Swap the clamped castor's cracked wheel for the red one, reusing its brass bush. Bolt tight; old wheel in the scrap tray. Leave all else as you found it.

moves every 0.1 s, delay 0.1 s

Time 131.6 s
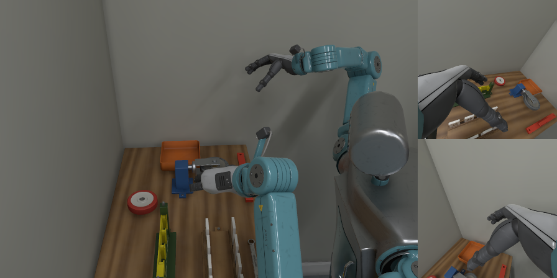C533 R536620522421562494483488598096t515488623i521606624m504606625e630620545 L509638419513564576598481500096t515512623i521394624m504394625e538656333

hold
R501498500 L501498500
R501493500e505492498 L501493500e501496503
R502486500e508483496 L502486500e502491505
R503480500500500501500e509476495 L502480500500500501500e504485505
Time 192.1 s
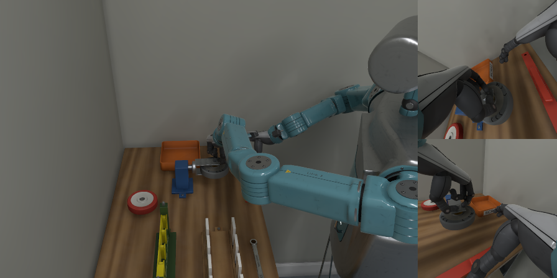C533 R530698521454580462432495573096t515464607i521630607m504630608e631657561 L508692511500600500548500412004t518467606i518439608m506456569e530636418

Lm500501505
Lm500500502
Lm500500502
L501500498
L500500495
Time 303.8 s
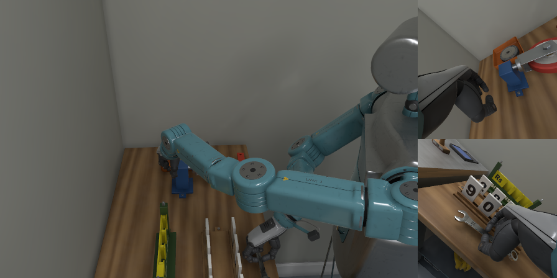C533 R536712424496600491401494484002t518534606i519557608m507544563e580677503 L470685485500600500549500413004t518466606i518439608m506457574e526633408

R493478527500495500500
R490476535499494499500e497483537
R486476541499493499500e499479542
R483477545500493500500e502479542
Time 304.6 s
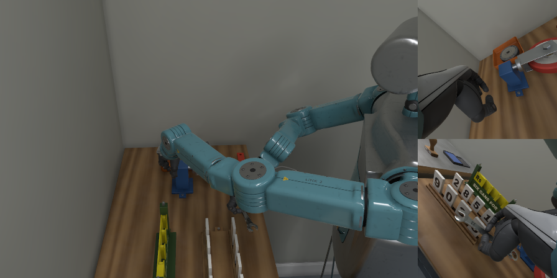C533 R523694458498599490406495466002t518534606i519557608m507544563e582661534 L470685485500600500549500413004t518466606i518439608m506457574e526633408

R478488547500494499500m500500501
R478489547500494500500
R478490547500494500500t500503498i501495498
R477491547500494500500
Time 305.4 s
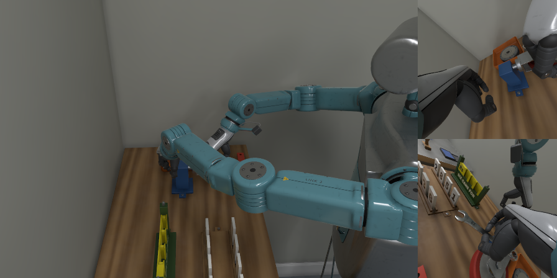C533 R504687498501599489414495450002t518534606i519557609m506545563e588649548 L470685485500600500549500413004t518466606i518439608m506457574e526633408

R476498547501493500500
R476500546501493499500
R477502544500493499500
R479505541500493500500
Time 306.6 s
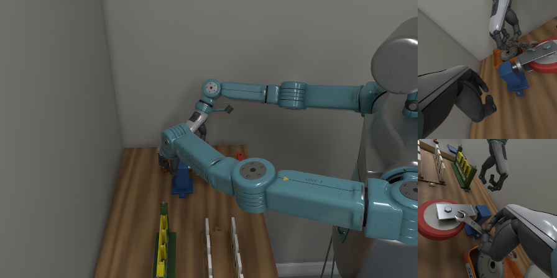C533 R489692528504599489423496436002t518534606i519557609m506545563e572641533 L470685485500600500549500413004t518466606i518439608m506457574e526633408

hold
R500499512500506500500 L508494504500499499500
R501498524500512500500 L518488510500498499500
R502497530500515500500 L528488517500498500500
R502497530500514500500 L535492523
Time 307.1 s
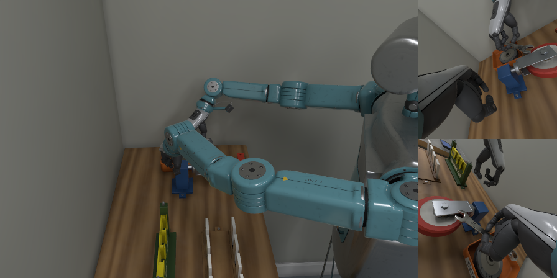C533 R489691535503599489417496445002t518534606i519557609m506545563e575641537 L475682488500600500551500414004t518466606i518439608m506457574e525631406

R502498523500511500500 L538496527
R501499514500507500500 L538501529
R501500507500504500500 L538506529
L536509527e509500519
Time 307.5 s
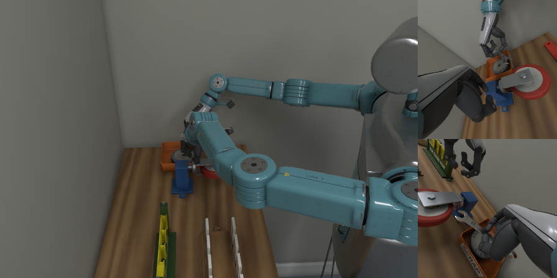C533 R490690543501599489410496457002t518534606i519557609m506545563e577641540 L491681500500600500551500414004t518466606i518439608m506457574e527631411

L528511522500501500500
L520511516500502500500
L511511508500502500500
L504510503
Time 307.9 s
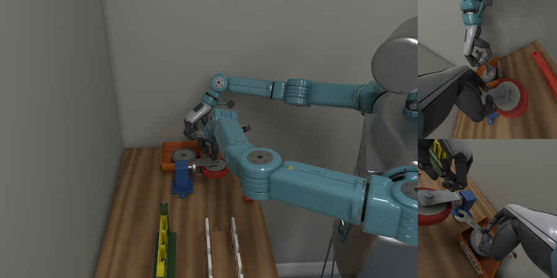C533 R490690543501599489409496458002t518534606i519557609m506545563e577641540 L503686508500600500550500413004t518466606i518439608m506457574e530632417

L501510501
L500509500
L500509500
L500508500
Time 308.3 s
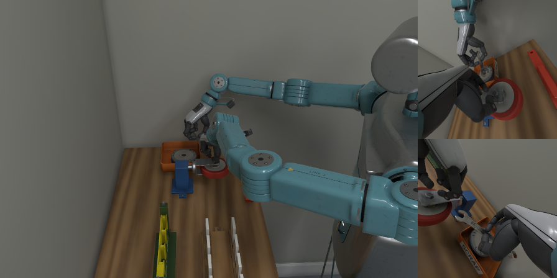C533 R490690543501599489409496458002t518534606i519557609m506545563e577641540 L503690509500600500549500413004t518466606i518439608m506457574e531634417

L500505500
hold
hold
hold
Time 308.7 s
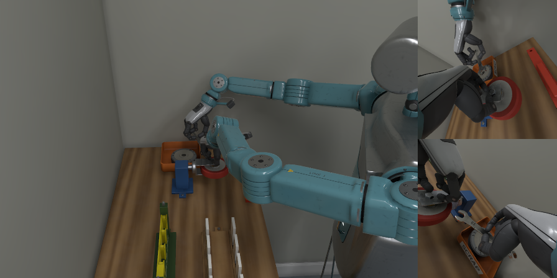C533 R490690543501599489409496458002t518534606i519557609m506545563e577641540 L503692509500600500549500413004t518466606i518439608m506457574e531635417

L501500497
L504500496
L512500502
L518500510
L513500514
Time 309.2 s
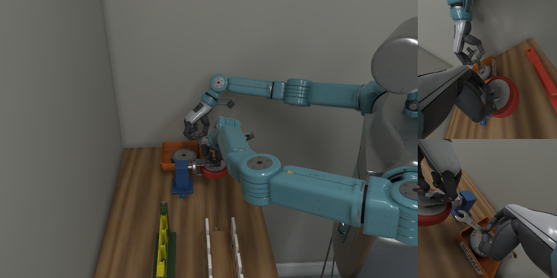C533 R489690543501599489409496458002t518534606i519557609m506545563e577641540 L505692509500600500550500413004t518466606i518437609m506457574e531635417

L502501511
L487500501
L481500491
L486500486t498500500
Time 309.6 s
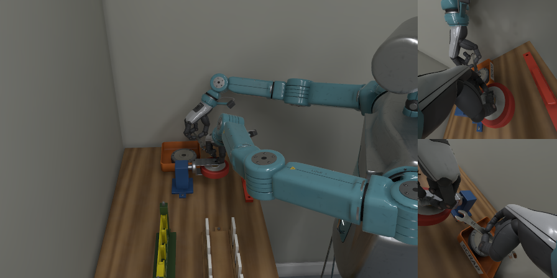C533 R490690543501599489409496458002t518534606i519557609m506545563e577641540 L506692512501600500549500413005t521467606i518439608m506457574e533635420

L493501486e490496486
L509501498t496499499
L519500509t499500500
L514499513
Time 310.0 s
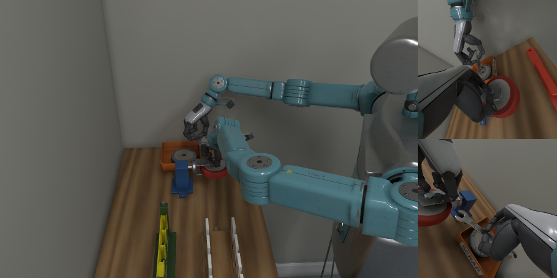C533 R489691543501599489409496458002t518534606i519557609m506545563e577642540 L506692509500600500550500413005t517467606i518438609m506457574e531634417

L501500510t501500500
L486501500
L481501491
L486501487
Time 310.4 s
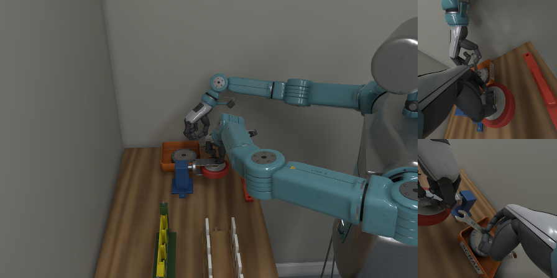C533 R490690543501599489409496458002t518534606i519557609m506545563e578642540 L506692512501600500549500413006t521468606i518439608m506457574e532635419

Ri501495496 L494501487t495498500
L511501499
L519499508t499499500
L514499513
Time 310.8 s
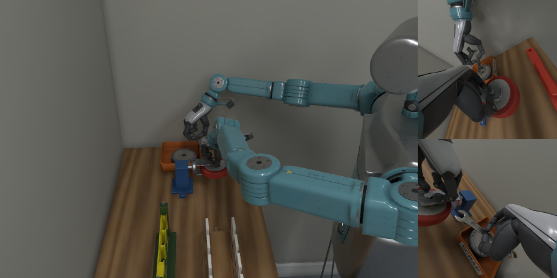C533 R489690543501599489409496458002t518534606i519557608m506545563e577642540 L506692509500600500550500413005t517467607i518438609m506457574e531635417

R500499500 L500500510
Rt500502499i500496498m500499501 L486501500t501500500
L481500491
L486501486
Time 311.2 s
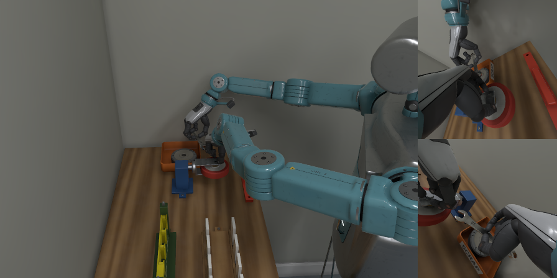C533 R490690543501599489409496458002t518534606i519557608m507545564e577642540 L506692512501600500549500413005t521467607i518439608m506457574e532635419

L494501487t495498499e491496487
L510501499
Rt500503498i501495497 L519499509
L513500513
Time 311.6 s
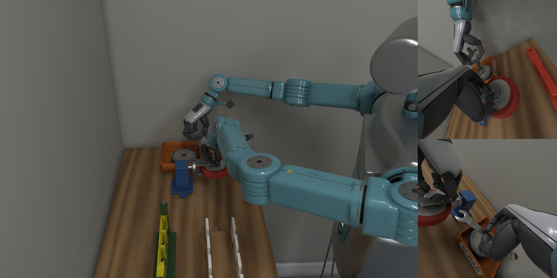C533 R489690543501599489409496458002t518534607i519557608m507544564e577642540 L506692509500600500550500413004t517467606i518438608m506457574e531634417

L500500510
Rm500501499 L487500500t501500500
L482500491
L485501486
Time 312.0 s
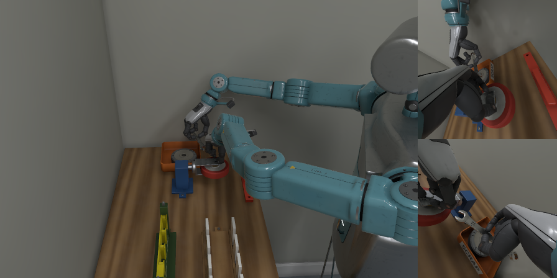C533 R490690543501599489409496458002t518534607i519557608m507545564e577642540 L506692512500600500549500413005t521467607i518439608m506457574e532635420

L493502486t495499499
L510501498t496498499
L519500509t499499500
L514499513
